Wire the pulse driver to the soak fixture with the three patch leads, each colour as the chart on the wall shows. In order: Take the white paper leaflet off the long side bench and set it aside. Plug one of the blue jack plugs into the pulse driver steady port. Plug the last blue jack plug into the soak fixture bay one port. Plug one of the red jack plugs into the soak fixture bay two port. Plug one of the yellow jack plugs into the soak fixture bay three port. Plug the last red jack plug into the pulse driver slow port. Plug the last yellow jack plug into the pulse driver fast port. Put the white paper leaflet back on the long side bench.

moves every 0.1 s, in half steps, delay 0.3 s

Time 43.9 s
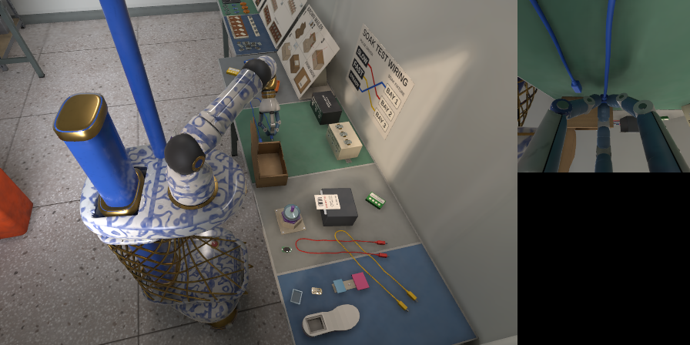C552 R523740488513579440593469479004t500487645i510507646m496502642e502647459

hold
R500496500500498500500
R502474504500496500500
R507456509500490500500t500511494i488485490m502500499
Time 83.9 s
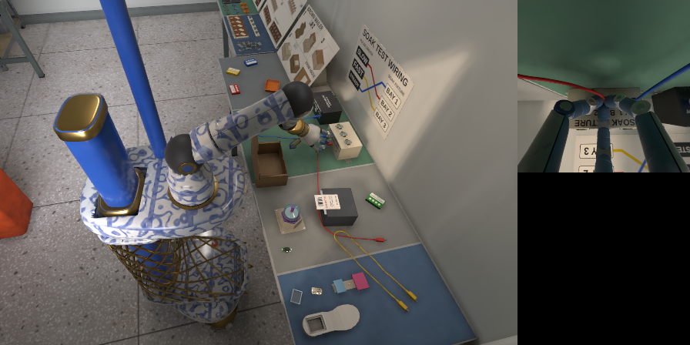C552 R579743476572567518512463592000t500491645i508504645m495503643e530635417

Rt500497502i503503502m495503504
R506498501t500499500i499500500m499500501
R511496502t500507496i490495494m508495495
R512494503t500503499i494498498m504497498
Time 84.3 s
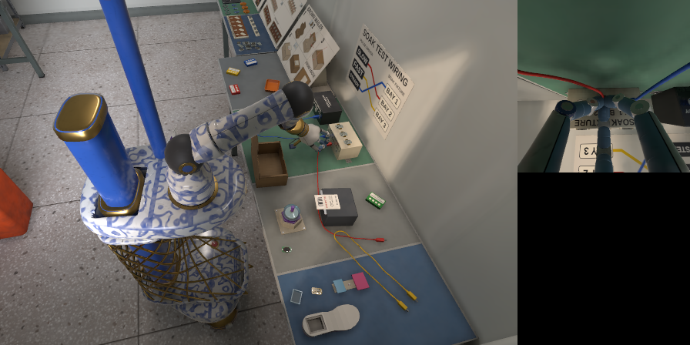C552 R578742476572567518512463592000t500492645i508503645m494504644e530635417

R514492504i495499498
R518494506
R519496504
R520498505
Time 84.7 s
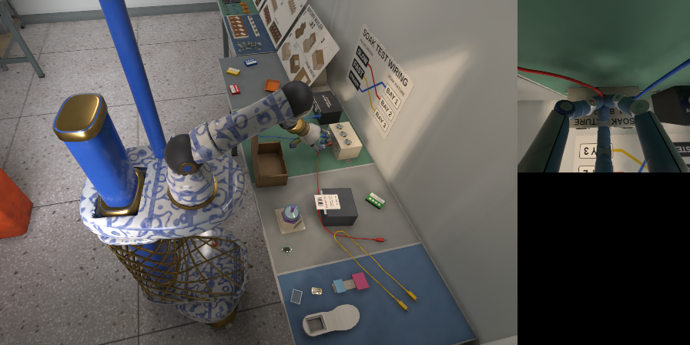C552 R579742476572567518512463592000t500491645i508503645m494503644e530634417

hold
hold
hold
R509500501t500503499i496499498m501499499
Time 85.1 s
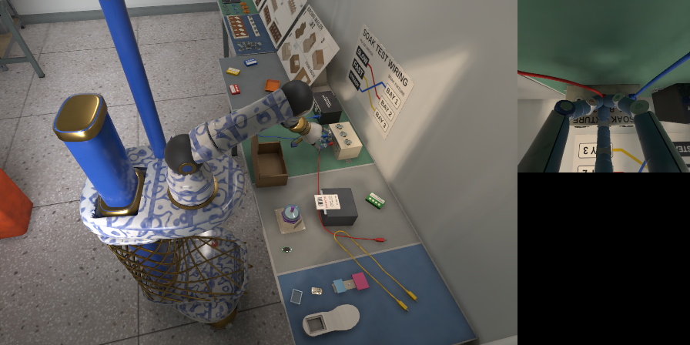C552 R580741477572567518512463592000t500491645i508503645m494503644e529634417

R500496500500500500500t500497500i501502500m496502500
R494476499499500506500t500491501i507506501m490506502
R487454495497500512500t500488501i510507502m489507502
R481432489495502516500
R483416478496506519500
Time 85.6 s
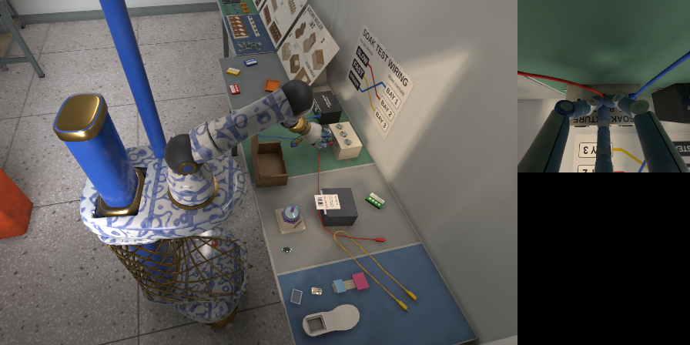C552 R580741477572567518512463592001t500491645i508503645m494504645e529633417

R499422446499520513500
R519432413501534505500m499500500
R528442398503540499500
R531446393503542499500
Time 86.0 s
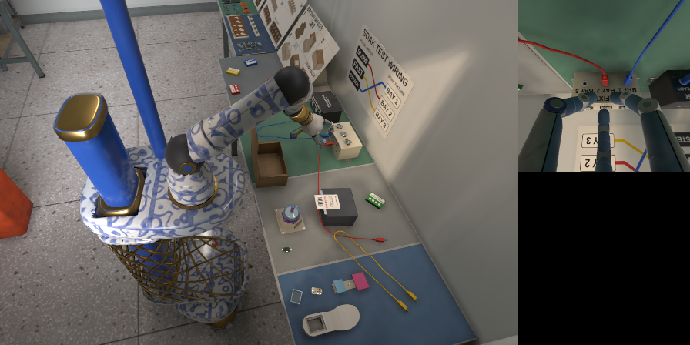C552 R577728474565575514518467593025t500479646i517510647m483510646e523619413

R531446393503544499500
R533446394504544498500
R532448391502544497500
R533452389501542498500
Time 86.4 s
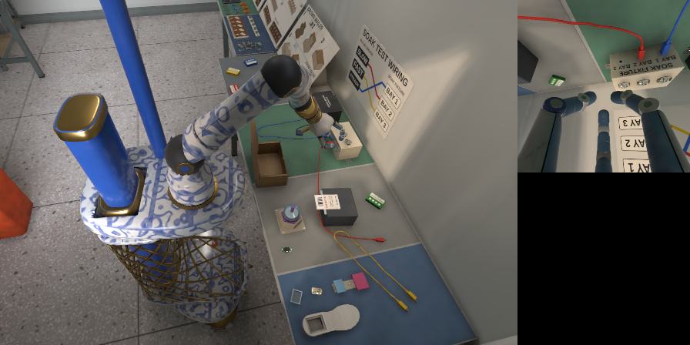C552 R581716456565576501539465585026t500479646i518510647m482510646e516607404

R535466390501538498500
R536484384501534498500
R534506383500526500500
R533522385499520502500e519516460
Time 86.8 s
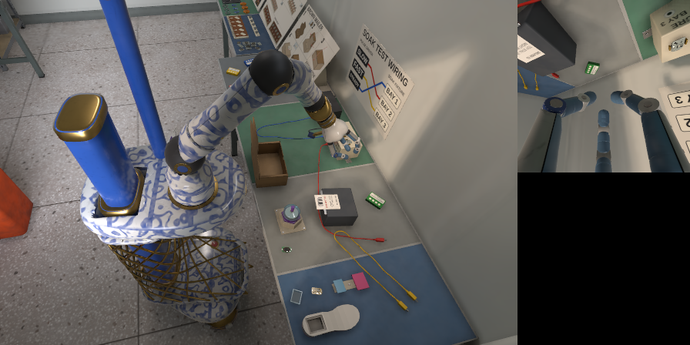C552 R588703429563575480566462565026t500479646i518510647m482510646e510601397

R533530385498518503500e524522459
R535534386498516503500e523526460
R534536388499516502500e523528460
R532534387499516502500e523530460
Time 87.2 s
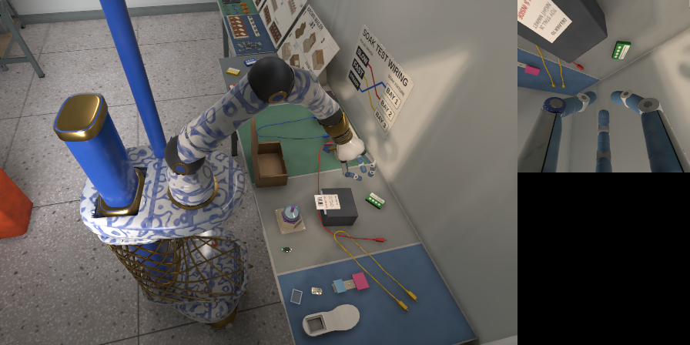C552 R595703407558575469577462552026t500479646i518510647m482510646e511601389

R533534385499516502500e524534459
R532534387499516502500e525538457
R533536385501516503500
R533536385501514503500
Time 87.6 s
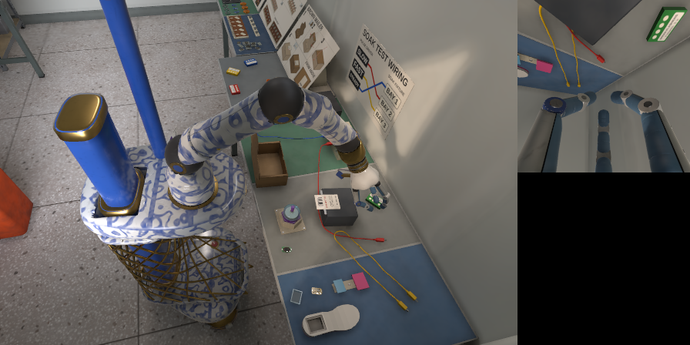C552 R603711379551576461584464541026t500479646i518510647m482510646e516608380

R532534387499514502500
R535534386499514502500
R535534386499516502500e521568452
R533536389500516500500
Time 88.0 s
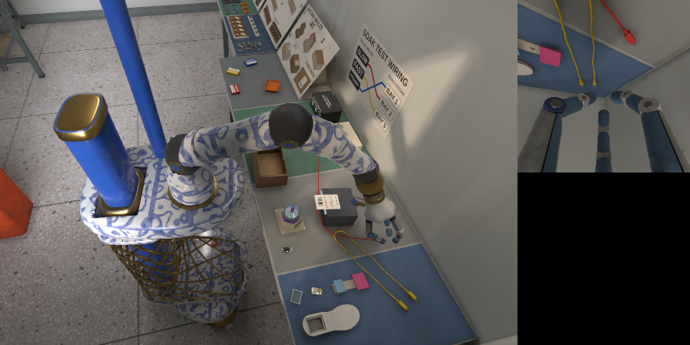C552 R610719354544578455589467530026t500479646i518510647m482510646e521617371

R528546402500512500500
R524556424500508500500
R517560452500506500500
R509554480
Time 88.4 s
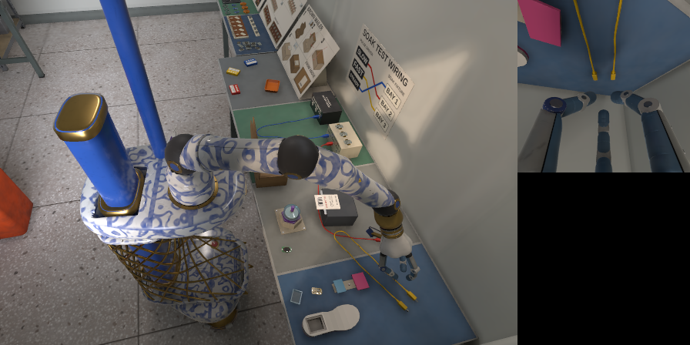C552 R617727329537579450593469519026t500479646i518510647m482510646e526631361

R505530496
R502510501
hold
hold
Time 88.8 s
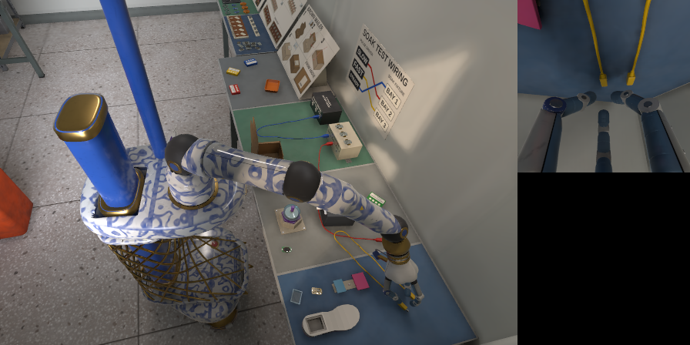C552 R620738317533579449594470515026t500479646i518510647m482510646e530646357

hold
R499516497500496500500
R499530495500492500500
R499534495500492500500
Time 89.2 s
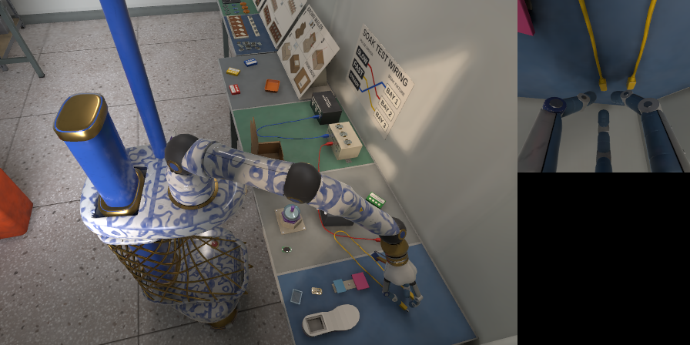C552 R620740317534579449594469515026t500479646i518510647m482510646e531647357

R499526497
R500514500
hold
hold
